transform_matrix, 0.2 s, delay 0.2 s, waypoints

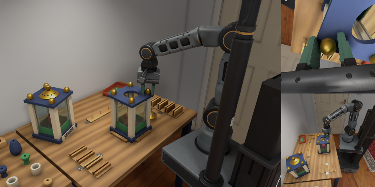R 351 140 999, 0 1 -100, 71 70 0, 33. Base. Camera -392 776 1516, 69 -55 -48, -61 -79 2
matrix: -0.705 0.709 -0.004 0.351 0.709 0.705 0.011 0.140 0.011 0.005 -1.000 0.999; gripper: 0.033
base: 0.000 0.000 0.000

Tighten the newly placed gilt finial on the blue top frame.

matrix: -0.982 -0.187 -0.003 0.351 -0.187 0.982 0.008 0.140 0.001 0.009 -1.000 0.999
